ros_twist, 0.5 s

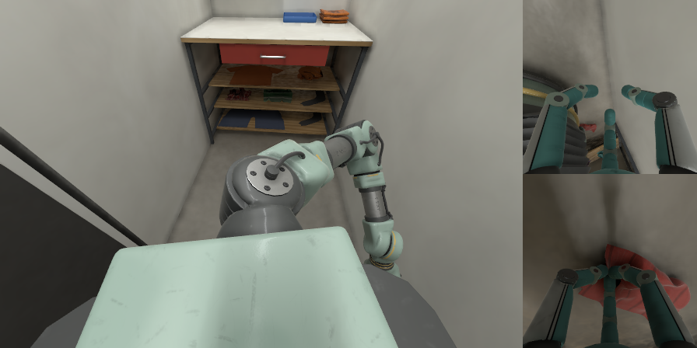R 89 -431 16, 5 -5 -100, 67 -74 7, 1, tips 0 -11 144, 6 3 142, -6 3 142. L 434 155 350, 27 -32 -91, 96 21 21, 40, tips 0 28 147, 24 -14 146, -24 -14 146. Base. Head 84 48. Camera 31 78 1049, 7 66 -74, 99 -11 0

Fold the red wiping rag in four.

right_twist: {linear: {x: 0.000, y: 0.000, z: 0.037}, angular: {x: 0.00, y: 0.00, z: 0.00}}
right_gripper: {position: 0.017}
right_thumb: {thumb_x: 0.000, thumb_y: 0.000, thumb_z: 0.000}
right_index: {index_x: 0.000, index_y: 0.000, index_z: 0.000}
right_middle: {middle_x: 0.000, middle_y: -0.002, middle_z: -0.002}
left_twist: {linear: {x: 0.000, y: 0.000, z: 0.000}, angular: {x: 0.00, y: 0.00, z: 0.00}}
left_gripper: {position: 0.040}
left_thumb: {thumb_x: 0.000, thumb_y: 0.000, thumb_z: 0.000}
left_index: {index_x: 0.000, index_y: 0.000, index_z: 0.000}
left_middle: {middle_x: 0.000, middle_y: 0.000, middle_z: 0.000}
cmd_vel: {linear: {x: 0.000, y: 0.000}, angular: {z: 0.000}}
head: {pan: 0.00, tilt: 0.00}
